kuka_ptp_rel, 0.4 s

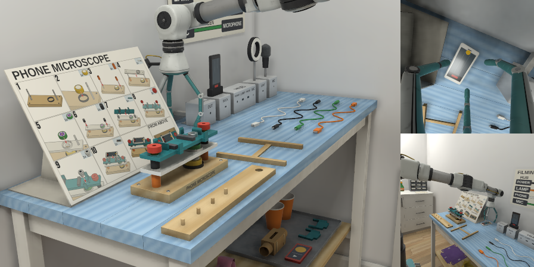R joints 84 22 -104 21 -76 77 -82, 748 -302 41, -1 0 -100, -18 -98 0, 99, tips 0 -56 199, 48 28 200, -48 28 200. Torso joints 342. Base. Camera -41 847 412, 50 -82 -28, -85 -52 -3

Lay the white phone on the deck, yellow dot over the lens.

PTP_REL {A1 -0.46, A2 -0.42, A3 0.07, A4 -0.79, A5 0.07, A6 -0.26, A7 -0.35}
GRIP(99.1)
